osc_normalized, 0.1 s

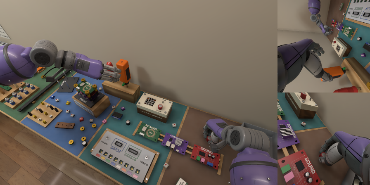R 552 -279 16, 0 0 -100, 86 52 0, 11, tips 16 32 124, 24 58 125, 6 60 125, -10 40 63. L 532 154 231, 71 -8 -70, 8 100 -3, 80, tips 15 1 124, 21 -94 125, 4 -94 126, -13 -95 122. Base. Camera 182 -197 630, 58 36 -74, 45 -89 -7

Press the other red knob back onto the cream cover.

[0.000, 0.000, 0.000, 0.000, 0.000, 0.000, 1.00, -0.007, 0.001, 0.004, 0.000, 0.000, 0.000, 0.000, 0.000, 0.000, 0.000, 0.000, 0.000, 0.000, 0.000, 0.000, 0.000, 0.000, 0.000, -0.66, 0.000, 0.000, 0.000, 0.000, 0.000, 0.000, 0.000, 0.000, 0.000, 0.000, 0.000, 0.000, 0.000, 0.000, 0.000]
